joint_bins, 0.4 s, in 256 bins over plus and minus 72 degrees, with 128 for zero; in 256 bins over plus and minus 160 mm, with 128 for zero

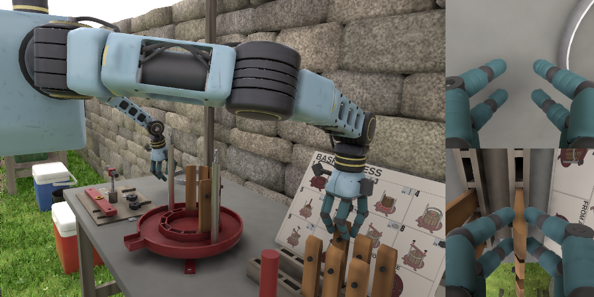R joints 86 49 -104 65 -85 73 -165, 561 -380 173, 0 0 -100, 100 0 0, 7, tips 19 -12 131, 19 11 131, -19 12 132, -19 -12 132. L joints 80 53 -122 60 -81 39 23, 553 471 64, 25 7 -97, 93 25 26, 26, tips 19 21 131, 19 -21 131, -19 -21 131, -19 21 131. Torso joints 734. Base. Camera -33 -768 493, 56 80 -22, 82 -57 3

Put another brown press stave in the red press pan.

139 140 130 163 125 138 169 0 128 128 128 128 128 128 128 128 128 128 128 128 128 128 128 128 128 128 128 59 128 128 128 128 128 128 128 128 128 128 128 128 128 128 128 128
